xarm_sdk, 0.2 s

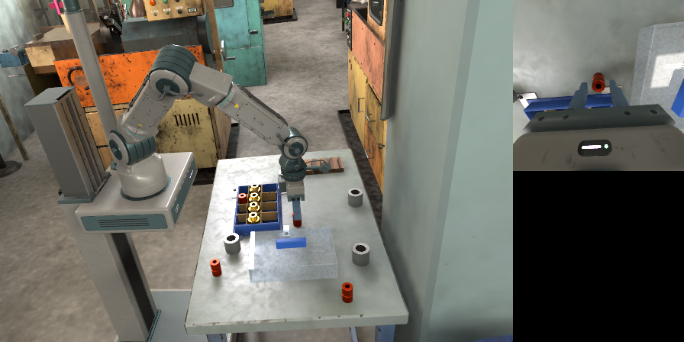R 543 -102 52, 0 0 -100, 7 -100 0, 41. Base. Camera 598 -1079 796, -14 84 -52, 99 9 -11
arm.set_servo_cartesian([543.5, -102.4, 52.4, 179.8, 0.1, 4.0])
arm.set_gripper_position(317)
base.move(0.0, 0.0, 0.0)

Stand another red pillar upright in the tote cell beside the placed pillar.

arm.set_servo_cartesian([543.6, -102.4, 44.3, 179.8, 0.1, 4.0])
